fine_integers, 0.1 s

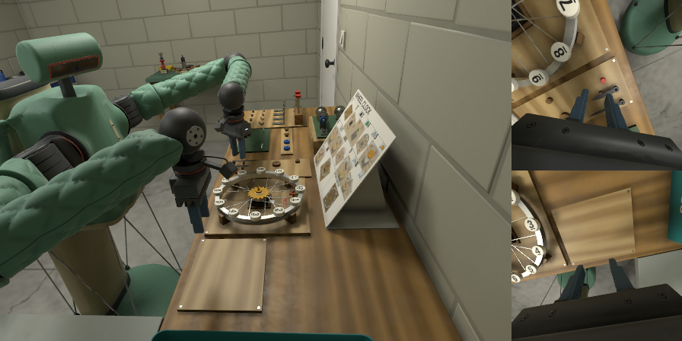R 572 -411 144, 0 0 -100, 1 -100 0, 45. L 580 48 78, 0 0 -100, -77 63 0, 30. Base. Camera 780 -946 559, -13 87 -48, 99 10 -8
57155,-41087,14362,-31374,-209,19,4479,58023,4846,7842,-13469,28365,-64,3000,0,0,0

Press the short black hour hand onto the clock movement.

57190,-41072,14351,-31374,-203,21,4479,56913,5786,7638,-8310,30272,-2,3000,2,2,2
